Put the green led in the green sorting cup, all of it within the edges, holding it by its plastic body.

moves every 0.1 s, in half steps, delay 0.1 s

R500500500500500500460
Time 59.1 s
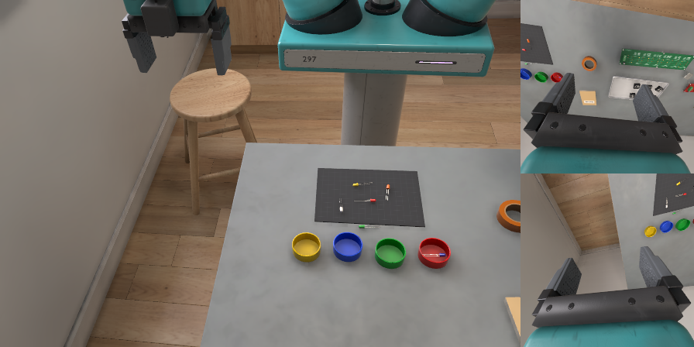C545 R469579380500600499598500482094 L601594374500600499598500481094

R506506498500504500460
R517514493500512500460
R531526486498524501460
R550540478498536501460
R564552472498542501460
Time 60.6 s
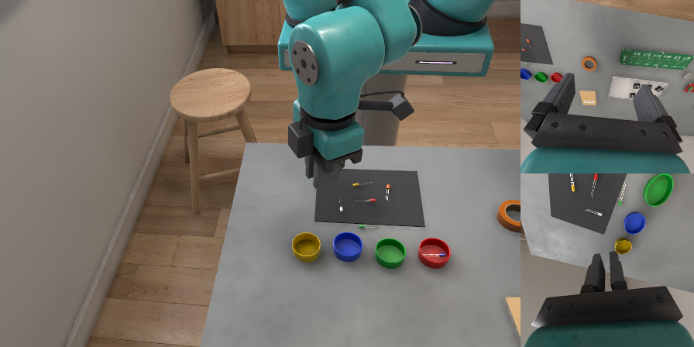C545 R516622361494600499533501406012 L601594374500600499598500481094

R544570486499544503500
R527558492499536503500
R516540497499526503500
R506522500498516501500
hold
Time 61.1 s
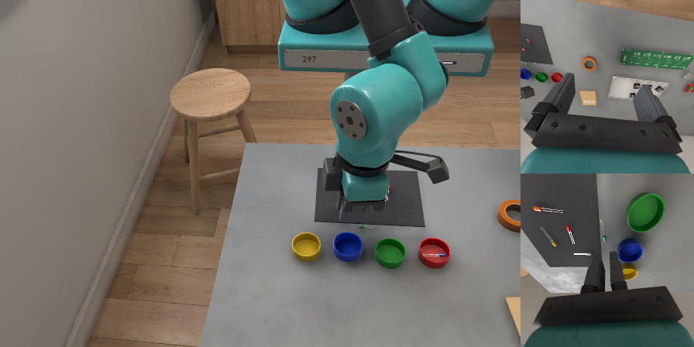C545 R523636359492600500504500400012 L601594374500600499598500481094

hold
R500500500
R501508502
R503516501
R503524501
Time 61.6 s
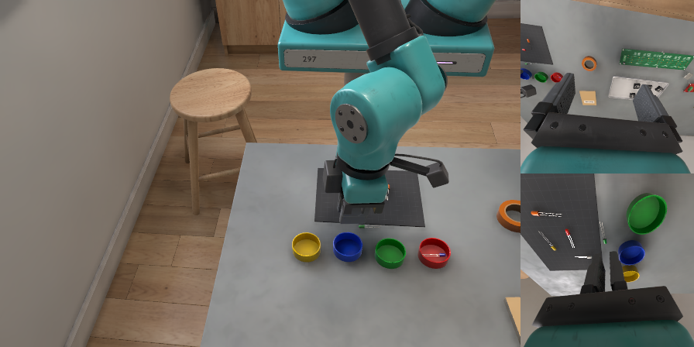C545 R523638360492600499503500400012 L601594374500600499598500481094

R503526501
R502524499498500501500
R500520500
R500514500
R500508500
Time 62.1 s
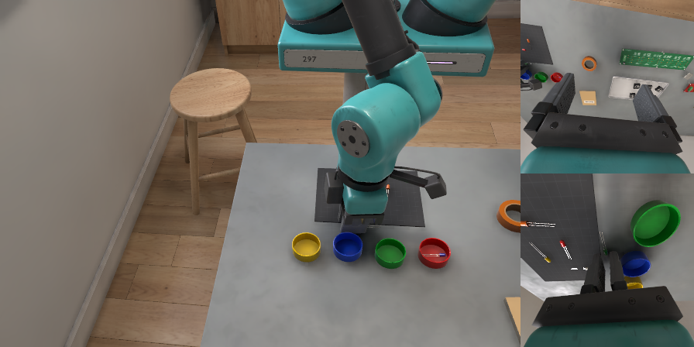C545 R524644360492600499503499400012 L601594374500600499598500481094

R500504500
hold
hold
R500500500500500500494
hold
hold
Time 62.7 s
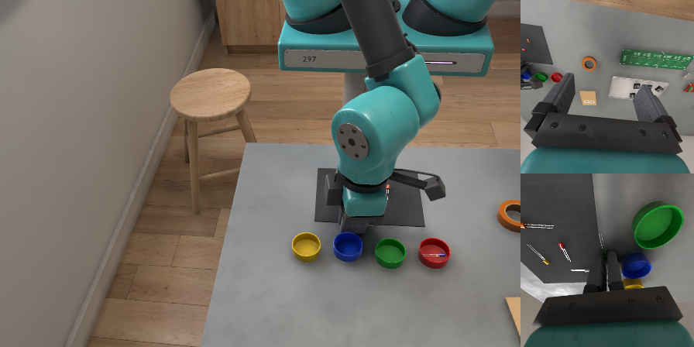C545 R524644360492600499503499400005 L601594374500600499598500481094

hold
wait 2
R500494500
R500486500
R501472496500500506500
R501460491500500513500
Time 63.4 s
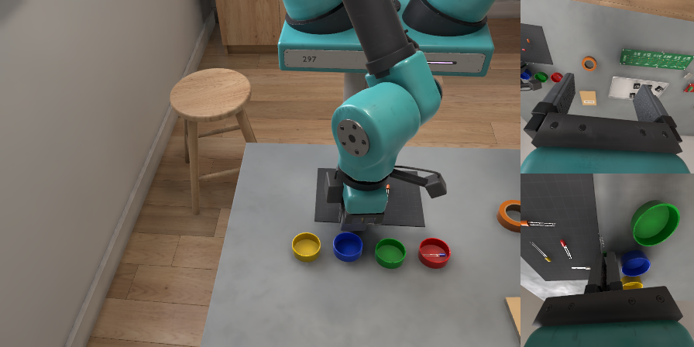C545 R524641360490600499503499400005 L601594374500600499598500481094

R504452484500500521500
R507452475501500529500
R512460463500500534500
R513474454500500534500
R513492454500500534500
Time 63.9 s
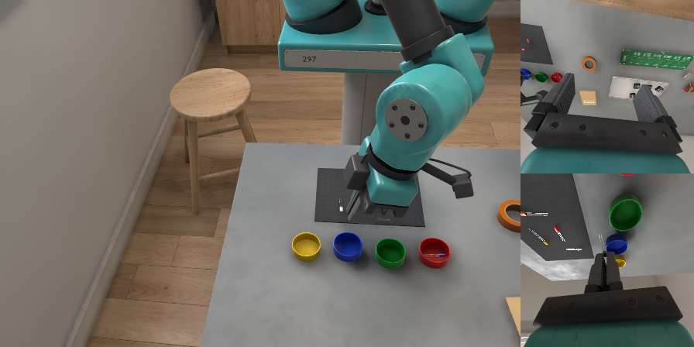C545 R526630351465594498503499400005 L601594374500600499598500481094

R510506464499500532500
R507512477499500525500
R503512489501500516500
R501508496
R502504499499500503500
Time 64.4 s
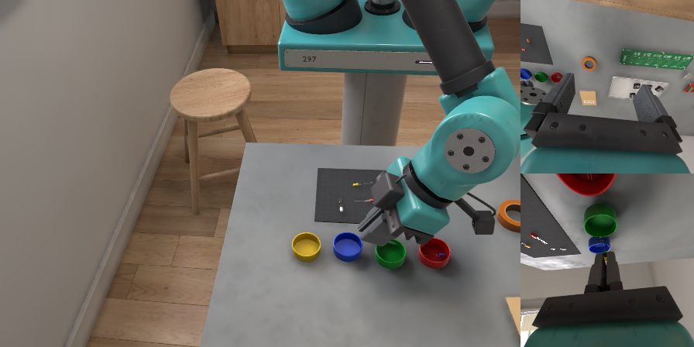C545 R528632346448585499503500400005 L601594374500600499598500481094

hold
R500500500
R500500500
R502506499
R504512501
R506518500
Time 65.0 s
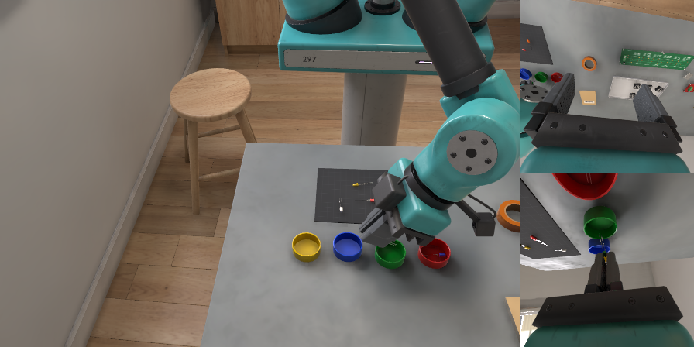C545 R528633346447585498503500400005 L601594374500600499598500481094

R506520500
R504518501500502500500
R503516501
R502512499
R500508500
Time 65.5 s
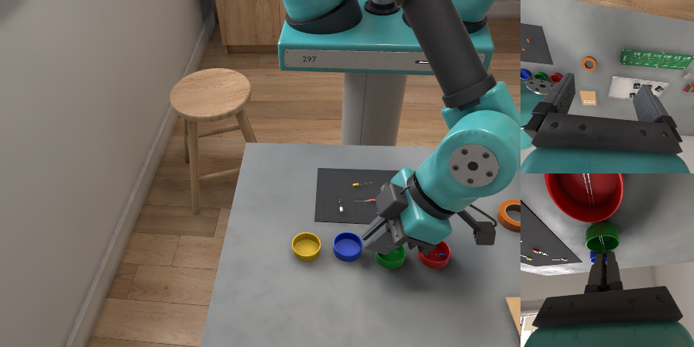C545 R530637346447585499502500400005 L601594374500600499598500481094

hold
hold
hold
R500500500500500500505
hold
R500494500
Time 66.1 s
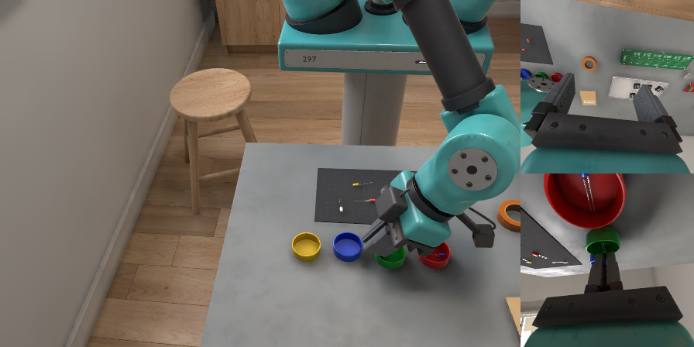C545 R530638346447585499502500400009 L601594374500600499598500481094

R501482502
R500464506
R498446515
R497436530500500500540
R495430545500500500540
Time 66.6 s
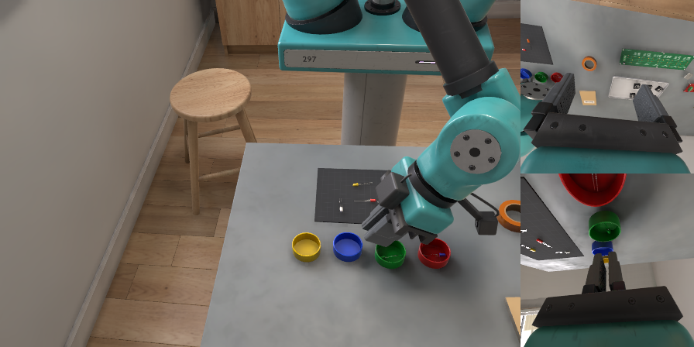C545 R529629349447585498502499400009 L601594374500600499598500481094

R493438550500500500540
R494444554500500500540
R495460545502500499540
R496472535502502499540
R498486520500502500540
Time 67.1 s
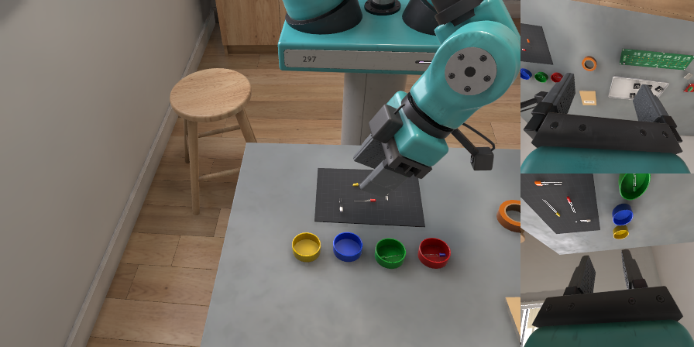C545 R528614362448585498502499400054 L601594374500600499598500481094

R499494509500500500536
hold
R499500498
hold
hold
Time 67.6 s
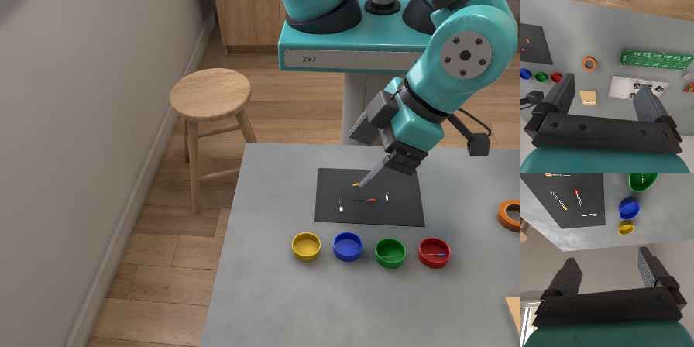C545 R527613363448585498502499400094 L601594374500600499598500481094

hold
hold
hold
hold
hold
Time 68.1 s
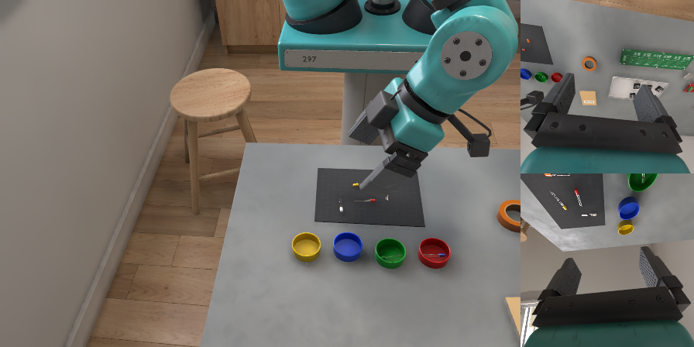C545 R527613363448585498502499400094 L601594374500600499598500481094

hold
hold
hold
hold
hold
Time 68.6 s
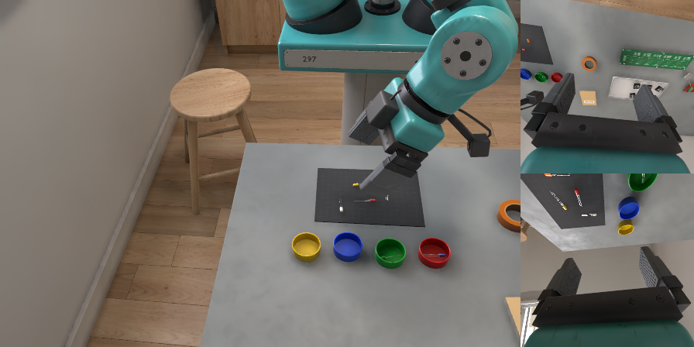C545 R527613363448585498502499400094 L601594374500600499598500481094

done
